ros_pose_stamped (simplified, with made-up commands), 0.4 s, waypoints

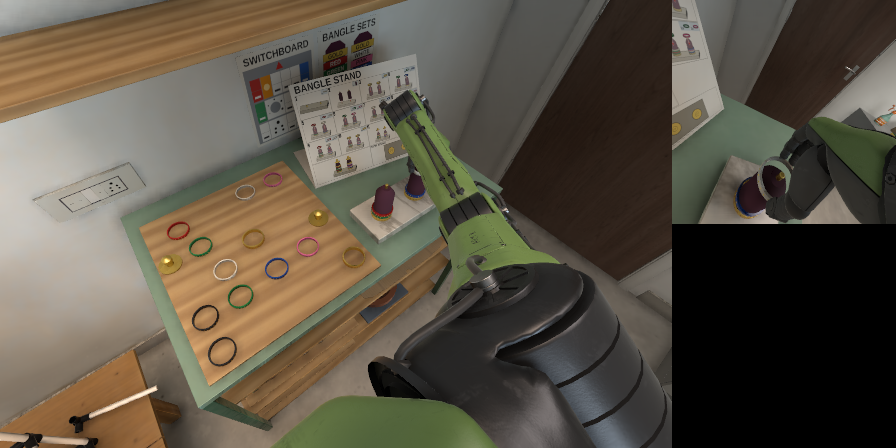R 471 -605 142, 0 -1 -100, -24 -97 1, 54, tips 14 12 124, 21 82 126, 3 80 126, -13 75 122. Base. Head -37 53. Camera 109 -44 707, 48 -36 -80, -60 -80 0
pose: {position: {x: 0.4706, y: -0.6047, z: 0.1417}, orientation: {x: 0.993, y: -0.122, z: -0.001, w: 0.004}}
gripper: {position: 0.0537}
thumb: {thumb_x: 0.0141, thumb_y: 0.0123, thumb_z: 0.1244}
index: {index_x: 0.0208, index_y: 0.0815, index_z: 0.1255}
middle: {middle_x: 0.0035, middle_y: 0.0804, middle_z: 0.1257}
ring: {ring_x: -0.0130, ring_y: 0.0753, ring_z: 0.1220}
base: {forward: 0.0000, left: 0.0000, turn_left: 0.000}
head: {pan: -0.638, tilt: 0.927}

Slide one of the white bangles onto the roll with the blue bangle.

pose: {position: {x: 0.4706, y: -0.6053, z: 0.1233}, orientation: {x: 0.993, y: -0.117, z: -0.002, w: 0.002}}
gripper: {position: 0.0390}
thumb: {thumb_x: 0.0143, thumb_y: 0.0199, thumb_z: 0.1237}
index: {index_x: 0.0211, index_y: 0.0771, index_z: 0.1257}
middle: {middle_x: 0.0037, middle_y: 0.0785, middle_z: 0.1255}
ring: {ring_x: -0.0120, ring_y: 0.0756, ring_z: 0.1219}
base: {forward: 0.0000, left: 0.0000, turn_left: -0.001}
